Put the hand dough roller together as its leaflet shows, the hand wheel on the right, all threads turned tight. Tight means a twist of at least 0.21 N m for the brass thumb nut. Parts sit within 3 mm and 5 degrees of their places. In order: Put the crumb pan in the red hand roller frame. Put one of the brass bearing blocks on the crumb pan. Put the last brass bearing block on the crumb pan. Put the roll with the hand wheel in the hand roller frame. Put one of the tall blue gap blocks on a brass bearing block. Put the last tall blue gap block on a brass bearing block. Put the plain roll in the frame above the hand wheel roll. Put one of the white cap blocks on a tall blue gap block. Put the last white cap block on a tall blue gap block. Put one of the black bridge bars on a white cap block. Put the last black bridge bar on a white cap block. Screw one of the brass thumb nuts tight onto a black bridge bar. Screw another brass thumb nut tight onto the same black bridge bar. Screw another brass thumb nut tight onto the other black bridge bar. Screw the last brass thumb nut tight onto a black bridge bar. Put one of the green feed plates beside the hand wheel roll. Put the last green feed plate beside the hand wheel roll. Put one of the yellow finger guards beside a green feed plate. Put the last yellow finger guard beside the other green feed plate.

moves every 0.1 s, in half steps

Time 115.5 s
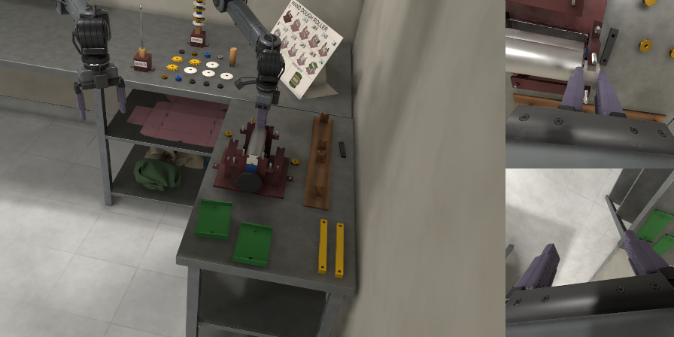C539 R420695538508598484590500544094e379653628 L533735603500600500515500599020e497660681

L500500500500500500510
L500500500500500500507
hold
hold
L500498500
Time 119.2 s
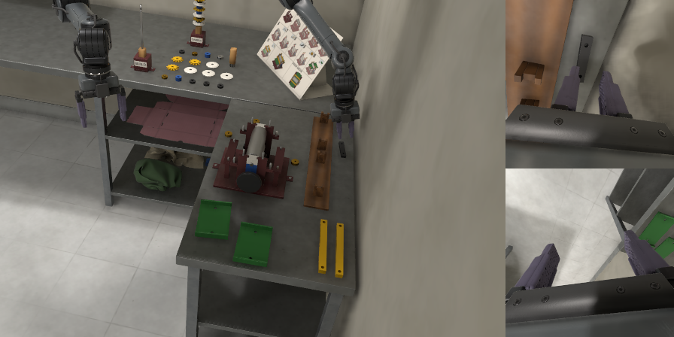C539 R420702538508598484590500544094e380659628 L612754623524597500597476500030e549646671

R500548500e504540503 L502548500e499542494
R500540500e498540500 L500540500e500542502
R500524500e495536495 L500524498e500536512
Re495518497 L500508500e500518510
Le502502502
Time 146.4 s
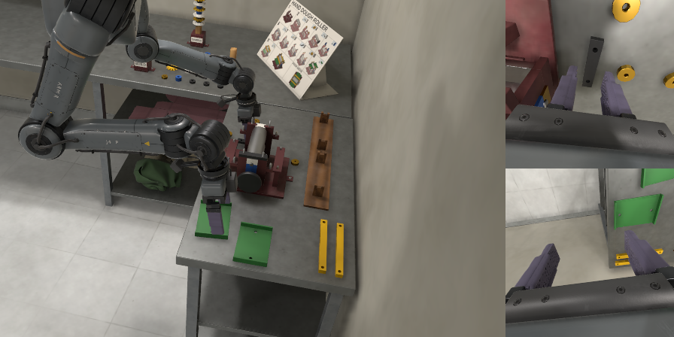C539 R504710464517598498510500600094e406668476 L526762622519598495521501598036e435674608

L500508500
L502504500500500498500
hold
hold
hold
L500512500500498500500
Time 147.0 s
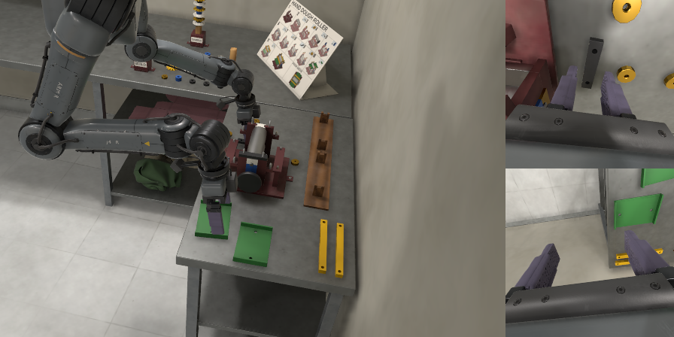C539 R504710464517598498510500600094e406668476 L526763622520598495521500598036e434674609

L500522500
L500524500
L500522502
hold
L500504500
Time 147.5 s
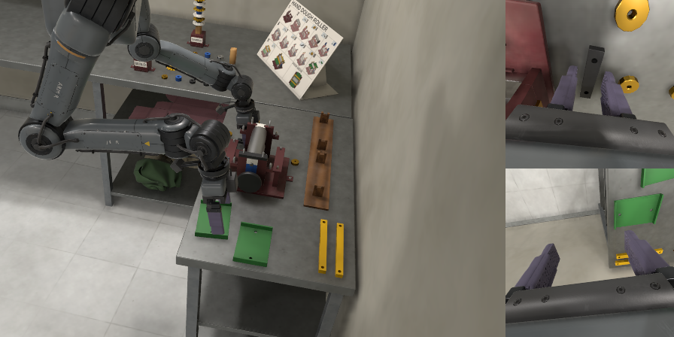C539 R504710464517598498510500600094e406668476 L526768622520598495521500598036e436674609

hold
L500500500500500500464
hold
hold
hold
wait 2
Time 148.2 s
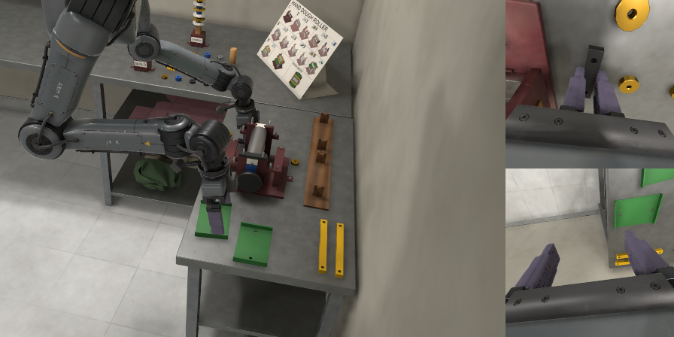C539 R504710464517598498510500600094e406668476 L526768622520598496521500598017e436674609

hold
hold
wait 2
L500484500
L500466500
L500454500
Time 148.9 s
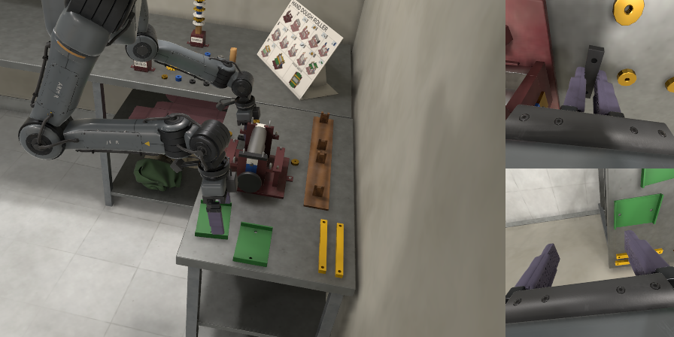C539 R504710464517598498510500600094e406668476 L526765622520598496521500598017e434674609

L500444500
L503430495
L504420489500498500500
L508414479
L510412473500498500500
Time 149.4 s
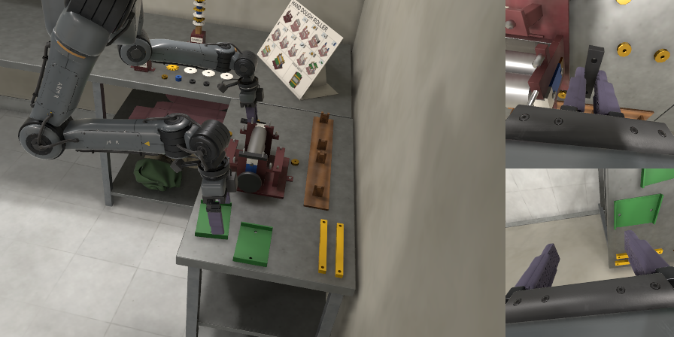C539 R504710464517598498510500600094e406668476 L527745619521598496520500598017e430675603

L511412467
L512416462500496502500
L515418456500494502500
L518428453500496500500
L516464452500496500500
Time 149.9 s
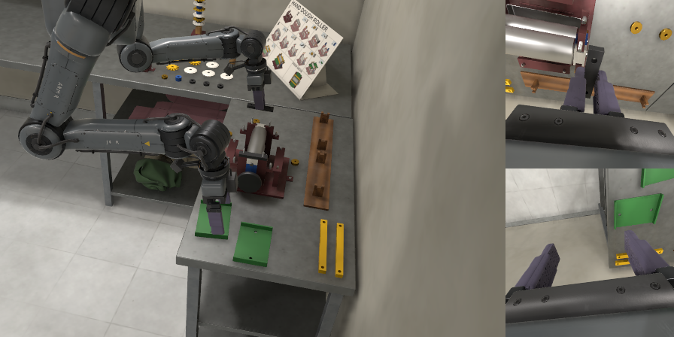C539 R504710464517598498510500600094e406668476 L531721607521598497516500599017e432675593

L513504458500496500500
L509526475
L504530493
L500520500
hold
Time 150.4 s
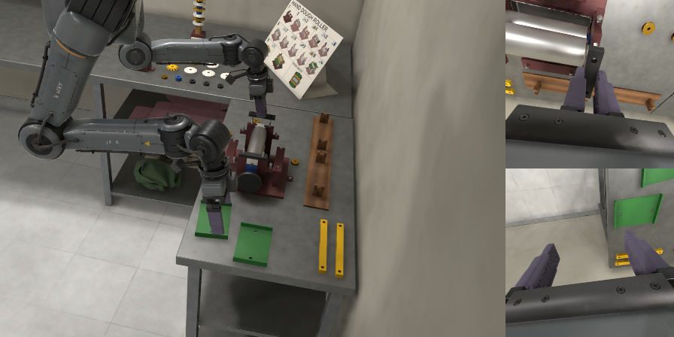C539 R504710464517598498510500600094e406668476 L532726603521598497514500599017e432675597

hold
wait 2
L502502502
L502504502500500498500
L502506502
L500508502
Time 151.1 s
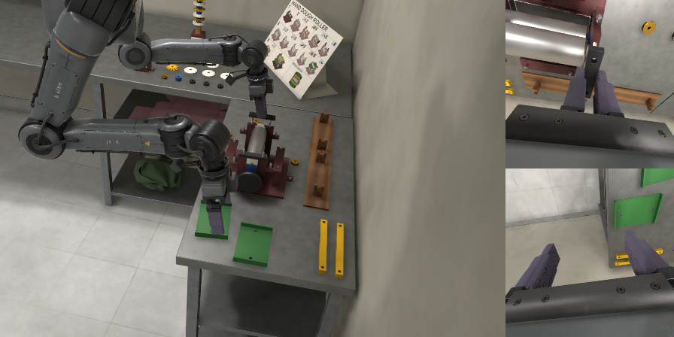C539 R504710464517598498510500600094e406668476 L532727603522598497514500599017e432675598

L500510500
L500510500
L500510500
L500512500
L500512500
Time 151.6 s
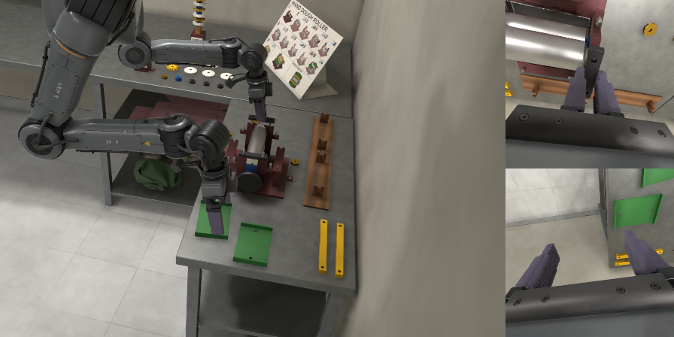C539 R504710464517598498510500600094e406668476 L532729603522598497514500599017e431675599

L500512500
L500510500
L500510500
L500510500
L500510500
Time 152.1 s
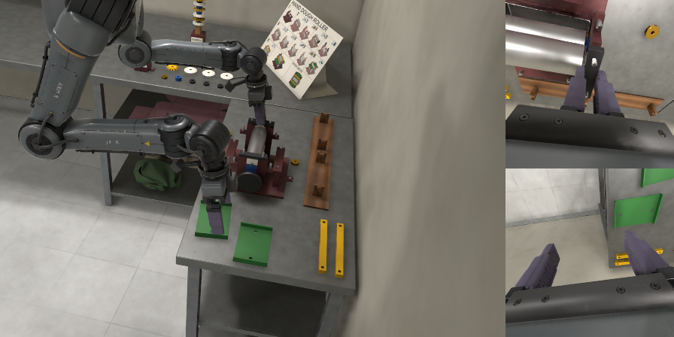C539 R504710464517598498510500600094e406668476 L532733603522598497514500599017e431675600

L500510500
L500508500
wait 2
L500500500500500500510
L500500500500500500507
hold
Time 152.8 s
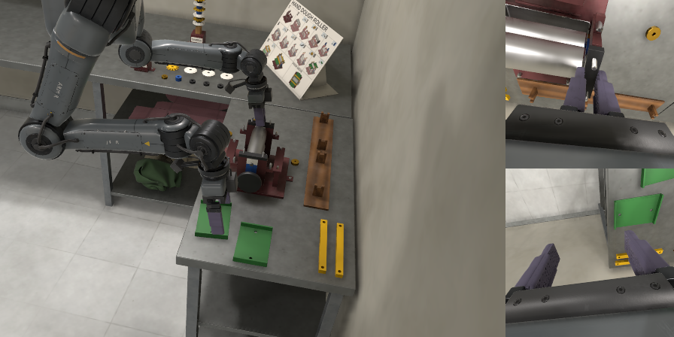C539 R504710464517598498510500600094e406668476 L532734603521598497514500599017e432675601

hold
hold
hold
L500492500
L500476500
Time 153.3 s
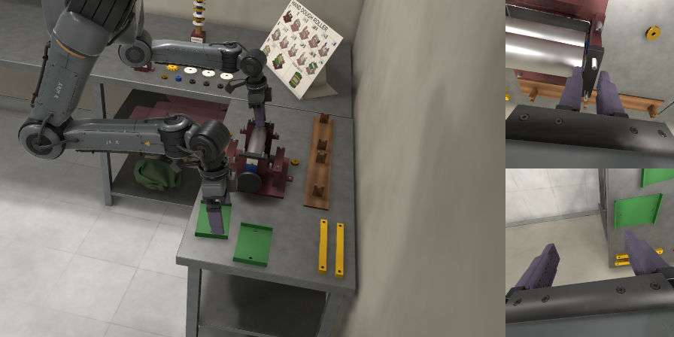C539 R504710464517598498510500600094e406668476 L532734603521598497514500599024e431675601

L499466514500500502522
L500466541501500504500
L503480566500500508500
L503510584500500510500
L500536590502500511500
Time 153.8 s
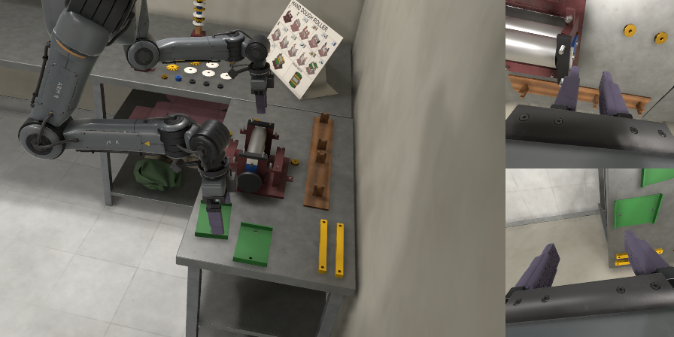C539 R504710464517598498510500600094e406668476 L533728614517598497514500599031e437675597

L498548591504500511500
L500552590502500511500
L503556586502500511500
L502560582502500509500
L500564578502500509500
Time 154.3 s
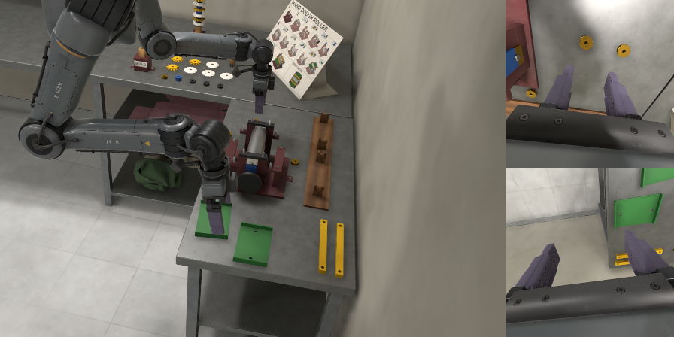C539 R504710464517598498510500600094e406668476 L533744640506600499515500599046e447672612

L500566571502500509500
L502564562501500506500
L499558545501500504500
L497548524
L498532508
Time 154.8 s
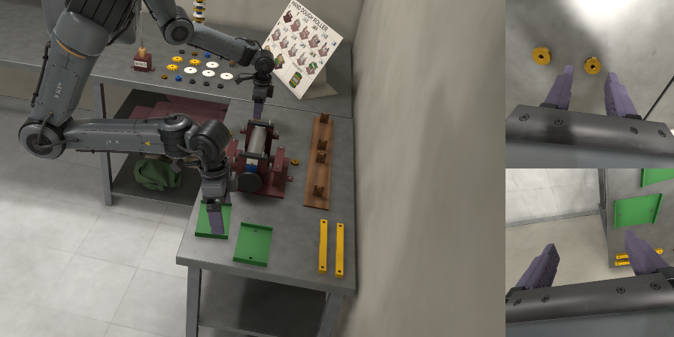C539 R504710464517598498510500600094e406668476 L533759654501600500515500599046e459665625

L500514502
L500502500500500500500
hold
hold
L498516500
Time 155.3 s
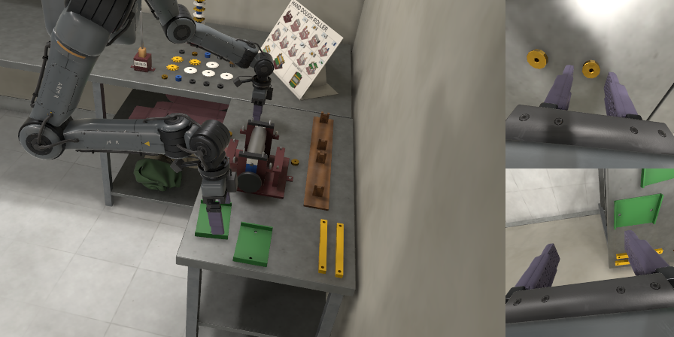C539 R504710464517598498510500600094e406668476 L533763655501600500515500599046e460664625

L498530502502500502500
L498532502
L502526502
L500516502
L500506500
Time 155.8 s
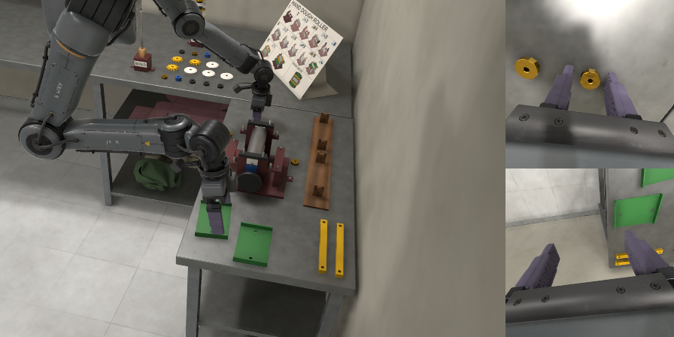C539 R504710464517598498510500600094e406668476 L532769655499600500515500599046e467660626

hold
L500500500500500500475
hold
hold
hold
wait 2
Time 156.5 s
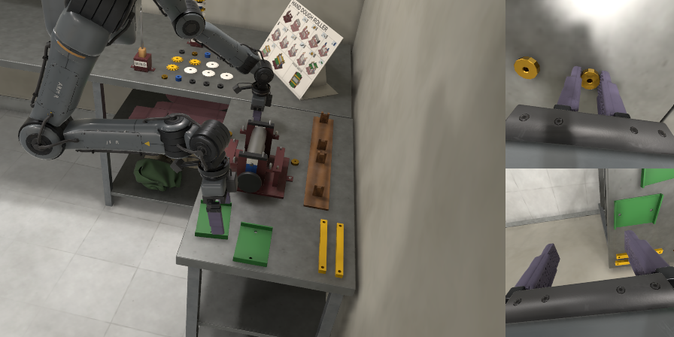C539 R504710464517598498510500600094e406668476 L532769655500600500515500599026e467660626

hold
hold
L498500500500500500494
hold
hold
hold
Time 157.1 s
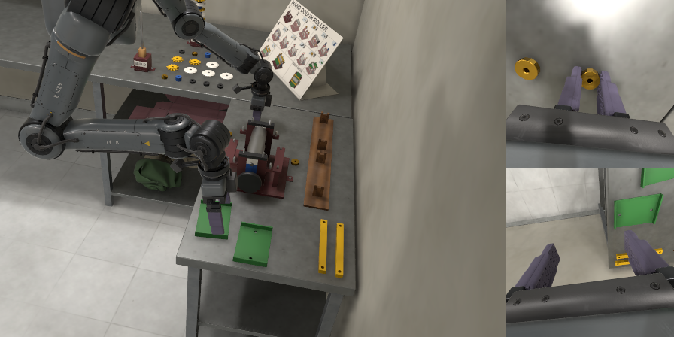C539 R504710464517598498510500600094e406668476 L532769655500600500515500599025e466661626

L502484498
L503464496500496500500
L501442486500486500500
L500428471498476500500
L499424453498460500500
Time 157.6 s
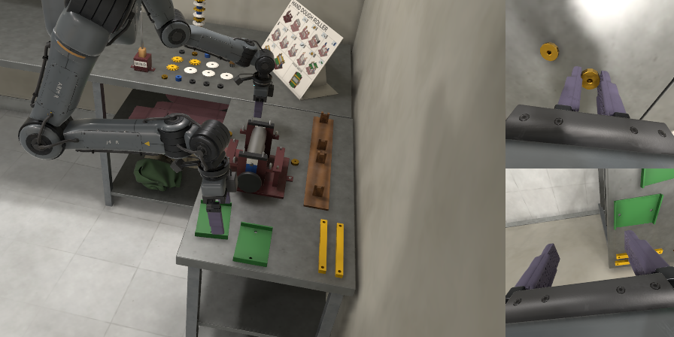C539 R504710464517598498510500600094e406668476 L532755651500600500501500600025e456667622

L500424441500446500500
L500430429500436502500
L502436423500430502500
L504440419500426502500
L503444415500424500500
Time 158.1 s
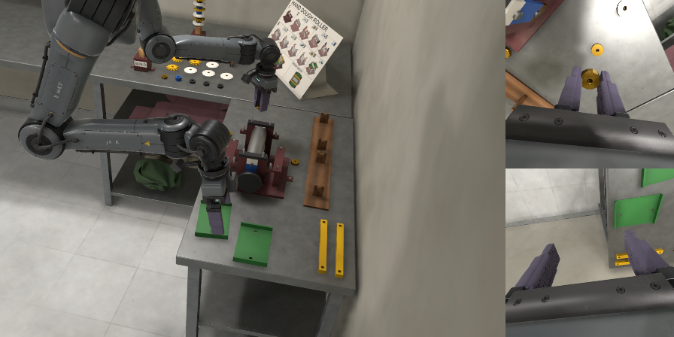C539 R504710464517598498510500600094e406668476 L533737631500600500441500580025e447673605

L502448413500422500500
L502452413500420500500
L504454411500420500500
L502458409500418502500
L500462408500416502500
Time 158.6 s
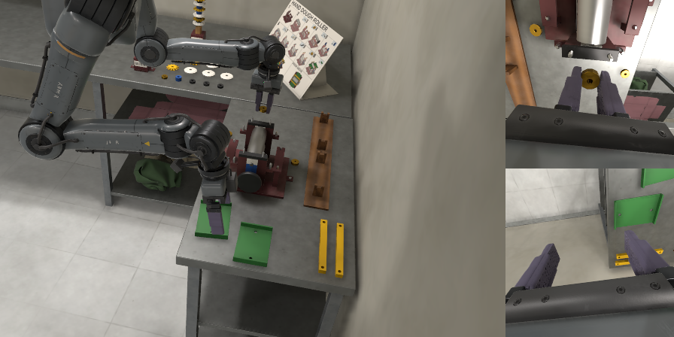C539 R504710464517598498510500600094e406668476 L533724606500600500401500516025e444674602

L502464409500416500500
L503468407500414500500
L501472404500412500500
L502478402498412500500
L502484402498412500500
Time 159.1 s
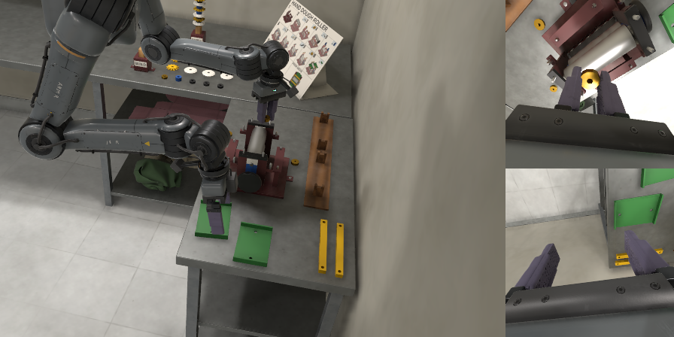C539 R504710464517598498510500600094e406668476 L533717582500600500417500444025e450672603

L502494402500410502500
L503506405500412500500
L502526419500426500500
L500544439500444500500
L499544465500468500500
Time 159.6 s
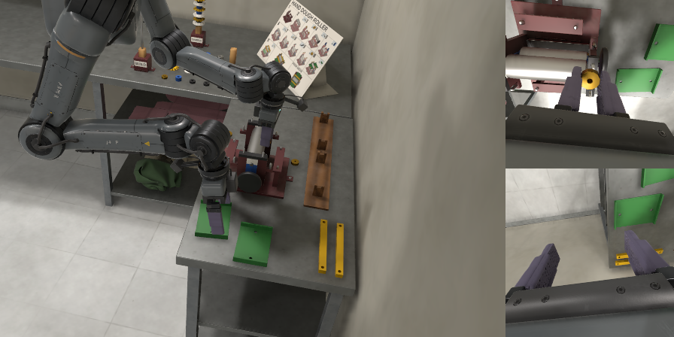C539 R504710464517598498510500600094e406668476 L534723558500600500478500402025e458669592

L498536487500488500500
L500520500
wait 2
L500500500
hold
L498500502
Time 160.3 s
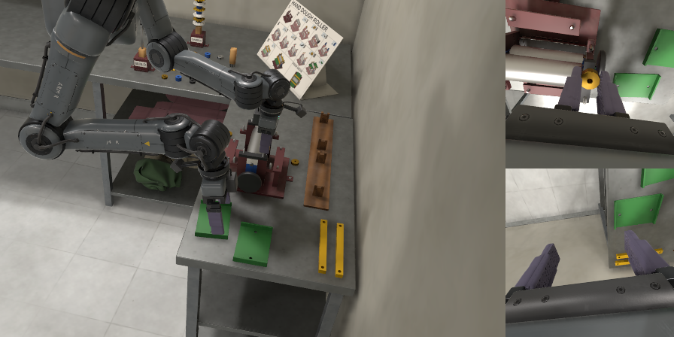C539 R504710464517598498510500600094e406668476 L534727557500600500481500402025e457669587

L495502503
L495506503
L498510502
L500510500
L500510498
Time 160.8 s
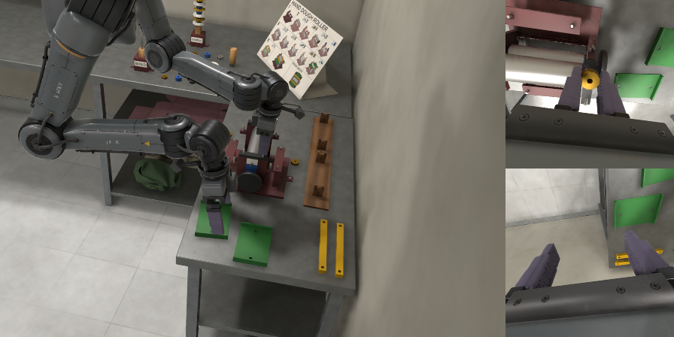C539 R504710464517598498510500600094e406668476 L533729558500600500481500402025e455670586

L500510498
L500510500
L500510502
L500510500
L500510500
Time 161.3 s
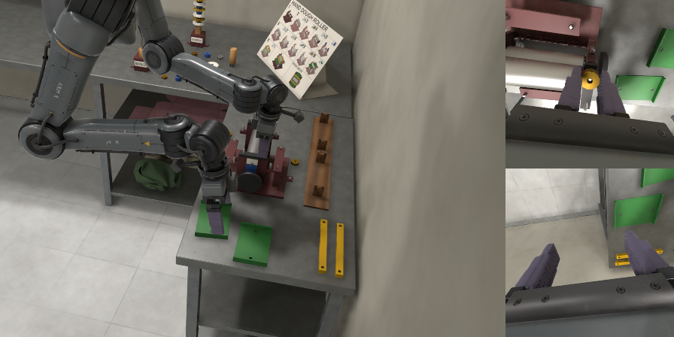C539 R504710464517598498510500600094e406668476 L533732557500600500480500402025e454670584

L500506500
hold
hold
L500500500500548500500
L500500500500594500500
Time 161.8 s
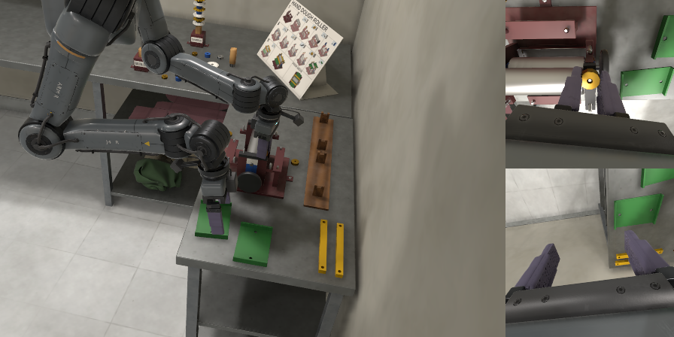C539 R504710464517598498510500600094e406668476 L533732557500600500457500410025e454670584

L500500500500610500500
L500500500500612500500
L500500500500614500500
L500500500500614500500
L500500500500612500500
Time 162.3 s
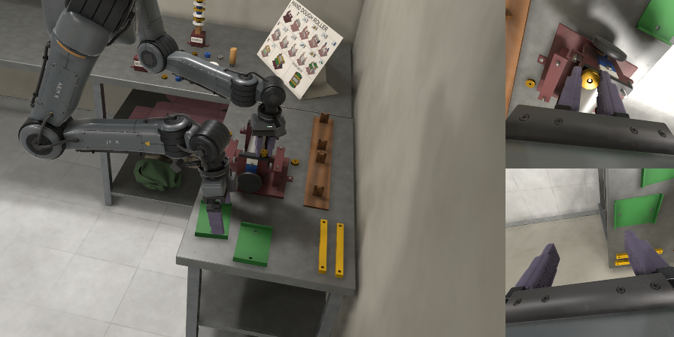C539 R504710464517598498510500600094e406668476 L533732557500600500400500494025e450672588

L500500500500612500500
L500500500500612500500
L500500500500610500500
L500500500500610500500
L500500500500610500500
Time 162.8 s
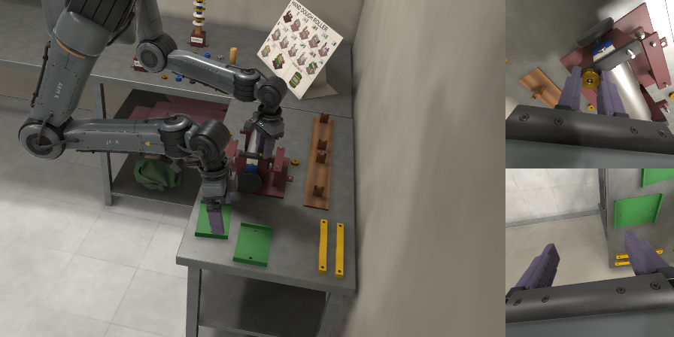C539 R504710464517598498510500600094e406668476 L533732557500600500447500585025e449672590

L500500500500612500500
L500500500500612500500
L500500500500610500500
L500500500500610500500
L500500500500612500500e524492501
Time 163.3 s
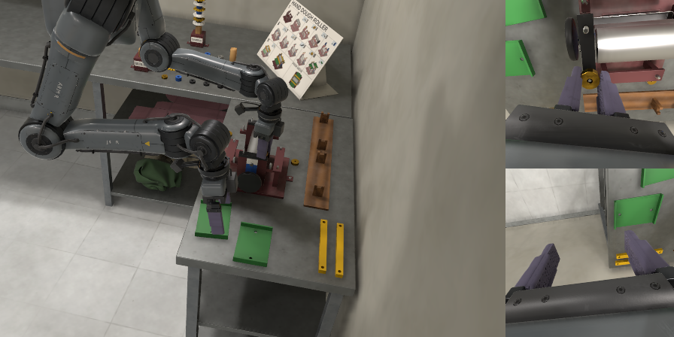C539 R504710464517598498510500600094e406668476 L533732557500600500548500587025e451672591

L500500500500610500500
L500500500500610500500
L500500500500612500500
L500500500500612500500
L500500500500610500500
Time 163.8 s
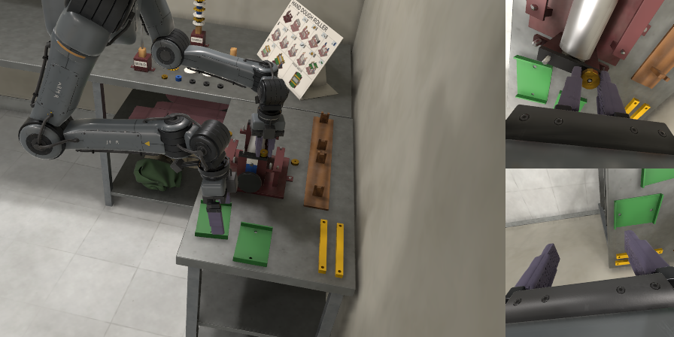C539 R504710464517598498510500600094e406668476 L533732557500600500600500500025e459669592

L500500502502612500500e525490507
L500500502500612500500e509496504
L500500502500610500500e502500500
L500500502502610500500e500500500
L500500500500612500500e498500500
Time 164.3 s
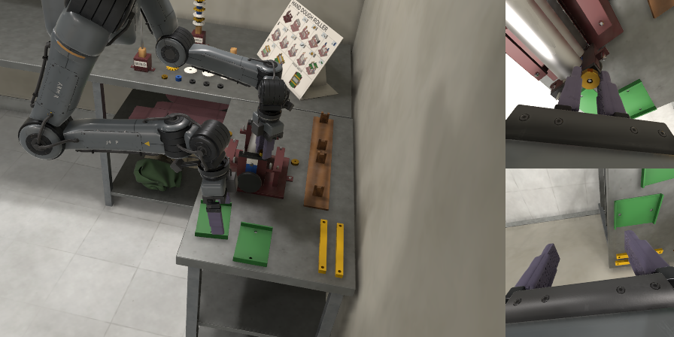C539 R504710464517598498510500600094e406668476 L533732557500600500548500412025e462668593

L500500500500612500500e500500500
L500500500500612500500e502500500
L500500500500604500511e500500502
L500500500500564500500
L500500500500522500500
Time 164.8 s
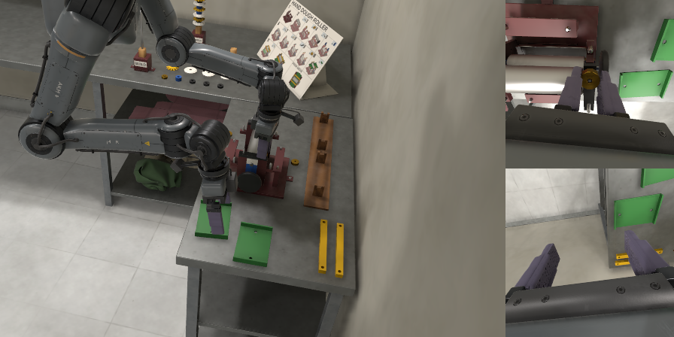C539 R504710464517598498510500600094e406668476 L533732557500600500470500404025e462668593

hold
hold
hold
L500500500500492500500
L500500500500450500500
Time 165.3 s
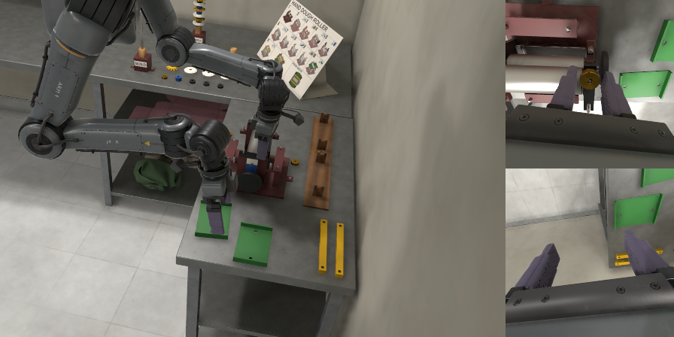C539 R504710464517598498510500600094e406668476 L533732557500600500476500403036e462668593

L500500500500406500500
L500500500500388500500
L500500500500384500500
L500500498500384498500
L500500498502386498500
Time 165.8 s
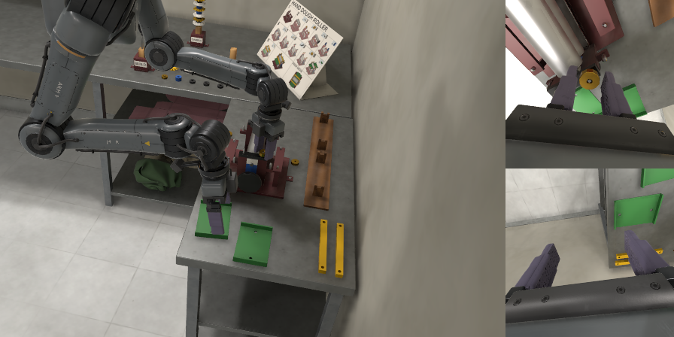C539 R504710464517598498510500600094e406668476 L533732557500600500566500425036e454671591

L500500500502386500500
L502500500500384500500
L500500500500384498500
L500500500500384498500
L502500500500384500500
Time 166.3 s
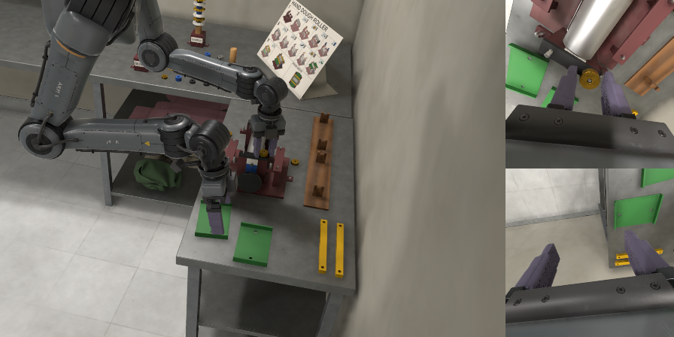C539 R504710464517598498510500600094e406668476 L533732557500600500593500537036e450672590

L500500502500386500500
L500500500500384500500
L500502500500384500500
L502500500502384500500
L500498500502384500500
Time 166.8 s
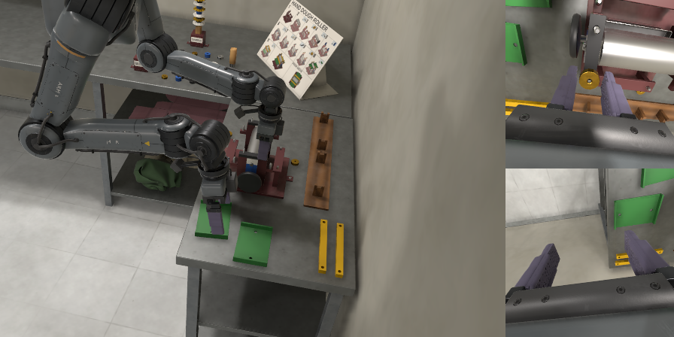C539 R504710464517598498510500600094e406668476 L533732557500600500519500598036e449672589

L500500500500386498500
L500500500500384498500
L500500502500384500500e518494481
L500500500500384500500
L500500500500384500500
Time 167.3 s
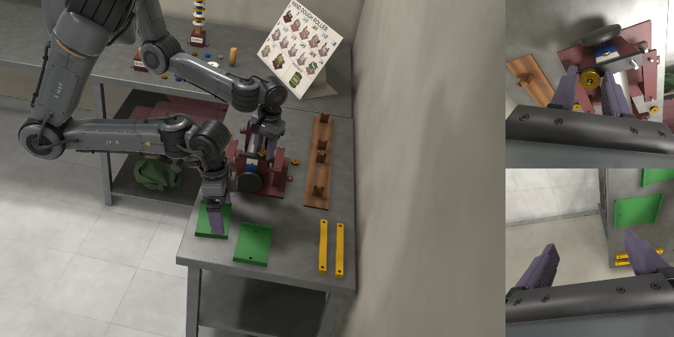C539 R504710464517598498510500600094e406668476 L533732557500600500414500551036e453671585

L500500500502384500500e513494488
L500500500502386500500e504498501
L500500502500386500500e500500500
L498500502500384500500e498500500
L500500500500384500500e500500500
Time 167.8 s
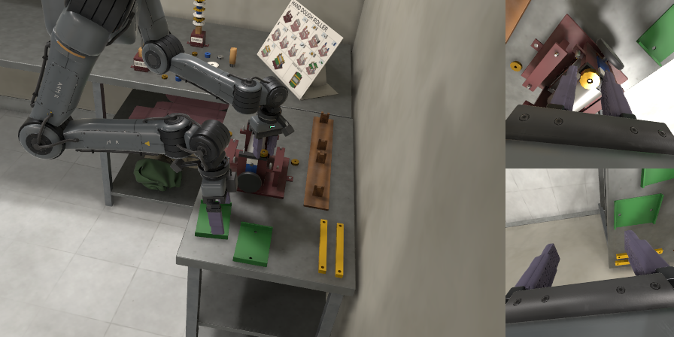C539 R504710464517598498510500600094e406668476 L533732557500600500416500446036e454670584

L500500500500384500500e498502502
L500500498500382500500e500502500
L500500500500382498500e500500498
L500500498500392498484e500500498
L500500498500434500500
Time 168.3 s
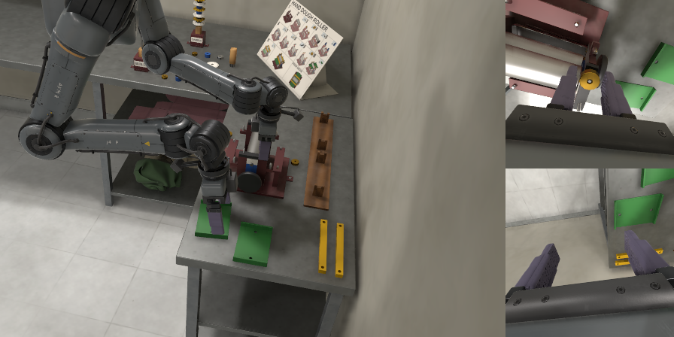C539 R504710464517598498510500600094e406668476 L533732557500600500498500400036e454670583

L500500500
L500498500500496500500
L500500502
hold
hold
hold
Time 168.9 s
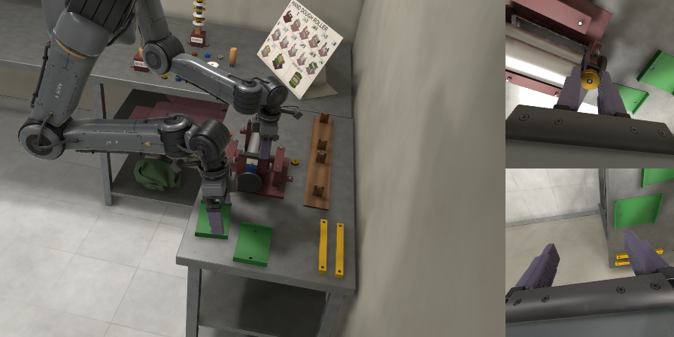C539 R504710464517598498510500600094e406668476 L533732557500600500508500400027e455670583

L500500500500548500500
L500500500500596500500
L500500500500610500500
L500500502500612500500
L500500502500614500500
